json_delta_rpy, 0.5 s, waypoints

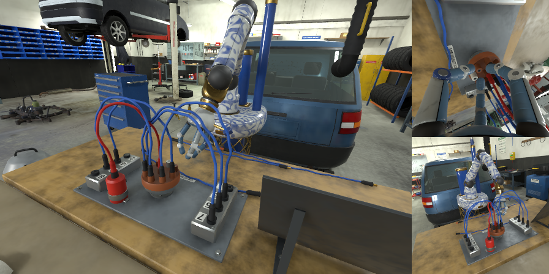R 588 58 150, 36 -23 -91, 77 -47 42, 24, tips 0 -20 145, 17 11 146, -18 11 146. Base. Camera 1044 318 432, -84 -37 -39, -42 91 3

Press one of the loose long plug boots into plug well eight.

{"arm": {"position": {"x": 0.4, "y": -0.2, "z": -0.3}, "rotation": {"roll": 0.0, "pitch": 0.1, "yaw": -0.1}, "grip": 0.19, "thumb": {"thumb_x": 0.0, "thumb_y": -1.5, "thumb_z": 1.2}, "index": {"index_x": 1.1, "index_y": 0.1, "index_z": 0.4}, "middle": {"middle_x": -1.2, "middle_y": 0.6, "middle_z": 0.1}}, "base": {"forward": -2.2, "left": -13.4, "turn_left": 0.0}}
